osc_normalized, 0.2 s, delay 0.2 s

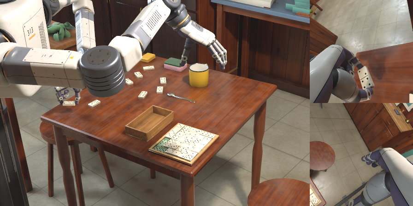R 624 17 375, 0 0 -100, 100 0 0, 96, tips 15 -12 123, 21 106 124, 4 106 125, -13 107 122, -28 104 102. L 76 320 56, 0 0 -100, 100 2 0, 29, tips 15 -15 124, 15 -75 125, 7 -44 68, -10 -40 60, -21 -39 55. Base. Camera 687 -1289 983, -14 86 -49, 99 13 -5

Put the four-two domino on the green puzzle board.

[0.000, 0.000, 0.000, 0.000, 0.000, 0.000, -1.00, 0.000, 0.000, 0.000, 0.000, 0.000, 0.000, 0.000, 0.000, 0.000, 0.000, 0.000, 0.000, 0.000, 0.000, 0.000, 0.280, -0.142, 0.003, 0.010, -0.026, 0.190, 0.70, 0.000, 0.000, 0.000, 0.000, 0.000, 0.000, 0.000, 0.000, -0.009, 0.000, 0.000, 0.000, -0.001, -0.002, -0.007, 0.000, 0.000, 0.000]
